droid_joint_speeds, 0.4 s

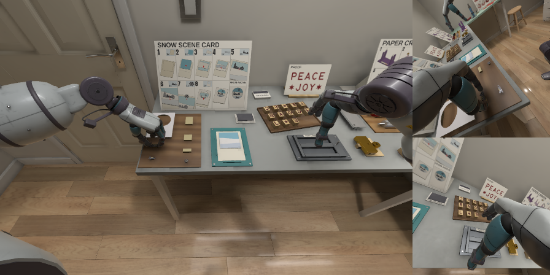R joints 77 53 -45 125 -136 90 -127, 679 -217 157, 0 0 -100, 100 0 0, 119, tips 21 -14 152, 30 130 154, 6 130 155. L joints 42 75 -25 119 98 -60 -45, 535 333 42, 0 0 -100, -30 95 0, 15, tips 22 -33 153, 23 -83 155, 9 -54 93. Torso joints 429. Base. Head 17 51. Camera 212 22 557, 61 18 -77, 29 -96 0

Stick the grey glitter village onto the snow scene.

[0.00, 0.00, 0.00, 0.01, 0.00, 0.00, 0.00, 0.00, 0.000, 0.000, 0.000, 0.000, 0.000, 0.000, 0.000, 0.000, 0.000, -0.01, 0.00, 0.00, 0.00, -0.01, 0.01, 0.00, 0.87, 0.000, 0.000, 0.000, 0.000, 0.000, 0.000, 0.000, 0.000, 0.000, 0.000, 0.000, 0.000, 0.000, 0.00, 0.00]
